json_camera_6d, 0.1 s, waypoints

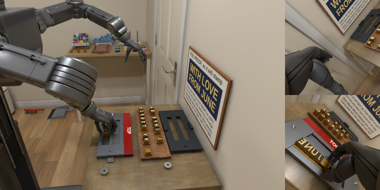R -151 146 835, 1 88 47, 99 -8 12, 32, tips 13 17 105, 20 61 105, 5 62 105, -9 35 53, -18 33 49. L -42 -182 1071, 0 88 47, -99 -8 14, 81, tips 13 10 103, 18 -89 104, 3 -90 105, -11 -90 102, -24 -88 86. Base. Camera 555, 0 -88 -47
{"right": {"position": [-0.151, 0.146, 0.835], "rotation": [-0.146, -0.462, 0.875, 0.989, -0.079, 0.123], "gripper": 0.032, "thumb": [0.013, 0.017, 0.105], "index": [0.020, 0.061, 0.105], "middle": [0.005, 0.062, 0.105], "ring": [-0.009, 0.035, 0.053], "little": [-0.018, 0.033, 0.049]}, "left": {"position": [-0.042, -0.182, 1.071], "rotation": [-0.158, 0.460, -0.874, -0.987, -0.076, 0.138], "gripper": 0.081, "thumb": [0.013, 0.010, 0.103], "index": [0.018, -0.089, 0.104], "middle": [0.003, -0.090, 0.105], "ring": [-0.011, -0.090, 0.102], "little": [-0.024, -0.088, 0.086]}, "base": [0.000, 0.000, 0.000]}

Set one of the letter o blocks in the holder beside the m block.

{"right": {"position": [-0.150, 0.129, 0.827], "rotation": [-0.146, -0.462, 0.875, 0.989, -0.079, 0.123], "gripper": 0.032, "thumb": [0.013, 0.017, 0.105], "index": [0.020, 0.061, 0.105], "middle": [0.006, 0.062, 0.105], "ring": [-0.009, 0.034, 0.055], "little": [-0.018, 0.033, 0.049]}, "left": {"position": [-0.042, -0.182, 1.071], "rotation": [-0.158, 0.461, -0.873, -0.987, -0.076, 0.138], "gripper": 0.081, "thumb": [0.013, 0.010, 0.103], "index": [0.018, -0.089, 0.104], "middle": [0.003, -0.090, 0.105], "ring": [-0.011, -0.090, 0.102], "little": [-0.024, -0.088, 0.086]}, "base": [0.000, 0.000, 0.000]}
